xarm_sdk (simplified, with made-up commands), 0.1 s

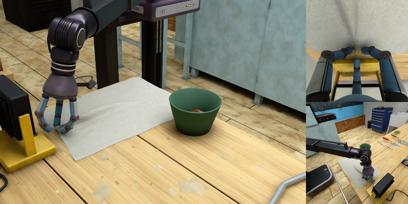R 602 -878 873, -1 -25 -97, 84 -52 13, 26, tips 0 -21 146, 18 10 146, -18 10 146. Camera 1331 -1199 1369, -64 59 -49, 67 74 1
arm.set_servo_cartesian([601.9, -878.4, 872.6, 172.6, 12.5, 56.6])
arm.set_gripper_position(155)
arm.move_thumb(0.0, -21.1, 146.2)
arm.move_index(17.9, 10.4, 146.4)
arm.move_middle(-18.4, 10.3, 146.1)

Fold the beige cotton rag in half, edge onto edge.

arm.set_servo_cartesian([601.9, -878.4, 869.4, 172.6, 12.5, 56.6])
arm.set_gripper_position(154)
arm.move_index(17.9, 10.2, 146.4)
arm.move_middle(-19.1, 10.4, 146.1)
